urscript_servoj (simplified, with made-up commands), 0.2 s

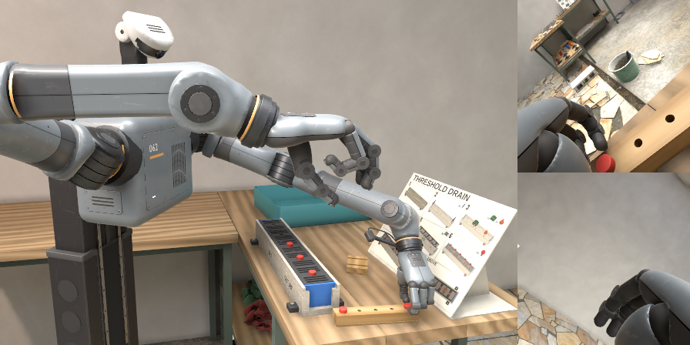R joints 51 117 -40 117 124 -24 -8, 587 -343 426, 45 22 -87, 79 37 50, 31, tips 17 23 124, 26 71 124, 6 70 124, -13 40 66. L joints 60 29 -55 50 94 -54 -50, 707 98 26, 2 -3 -100, -40 92 -3, 16, tips 17 -24 106, 26 -68 109, 6 -44 75, -13 -40 66. Torso joints 683. Base. Camera 645 -904 565, -30 93 -21, 95 30 0
right: servoj([0.8945, 2.0341, -0.7049, 2.0434, 2.1608, -0.4254, -0.1355])
right: rq_move(173)
right: set_thumb([0.017, 0.023, 0.124])
right: set_index([0.026, 0.071, 0.124])
right: set_middle([0.006, 0.070, 0.124])
right: set_ring([-0.013, 0.040, 0.066])
left: servoj([1.0531, 0.5024, -0.9575, 0.8730, 1.6406, -0.9345, -0.8729])
left: rq_move(213)
left: set_thumb([0.017, -0.024, 0.106])
left: set_index([0.026, -0.068, 0.109])
left: set_middle([0.006, -0.044, 0.075])
left: set_ring([-0.013, -0.040, 0.066])
set_torso([0.683])
set_base([0.000, 0.000, 0.0000])

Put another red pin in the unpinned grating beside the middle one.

right: set_index([0.025, 0.070, 0.124])
right: set_middle([0.006, 0.071, 0.124])
left: servoj([1.0515, 0.5090, -0.9572, 0.8861, 1.6380, -0.9367, -0.8650])
left: rq_move(241)
left: set_thumb([0.018, -0.032, 0.104])
left: set_index([0.025, -0.058, 0.105])
left: set_middle([0.006, -0.044, 0.072])
left: set_ring([-0.013, -0.040, 0.063])
set_base([0.000, 0.000, -0.0004])
